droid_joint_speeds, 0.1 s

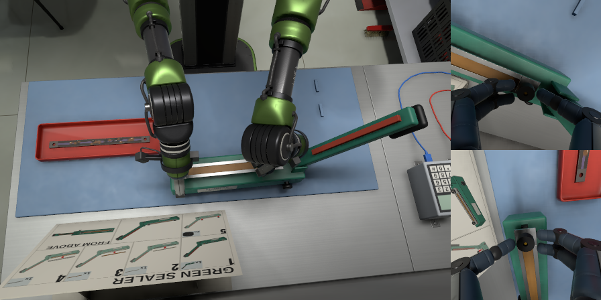R joints -9 21 78 -7 -59 -170, 660 -145 950, 0 0 -100, -100 1 0, 30, tips 0 -24 130, 12 23 130, -12 23 131. L joints -18 46 34 -32 -106 -54, 657 91 950, 0 0 -100, -34 94 0, 30, tips 0 24 129, 12 -23 130, -12 -23 130. Torso joints 757. Base. Camera 877 -109 1756, -31 9 -95, 10 99 6

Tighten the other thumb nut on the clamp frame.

[0.00, 0.00, 0.00, 0.00, 0.00, 0.00, 0.84, 0.000, 0.000, 0.000, 0.000, 0.000, 0.000, 0.000, 0.000, 0.000, 0.00, 0.00, 0.00, 0.00, 0.00, 0.00, 0.84, 0.000, 0.000, 0.000, 0.000, 0.000, 0.000, 0.000, 0.000, 0.000, 0.000, 0.000, 0.000, 0.00]
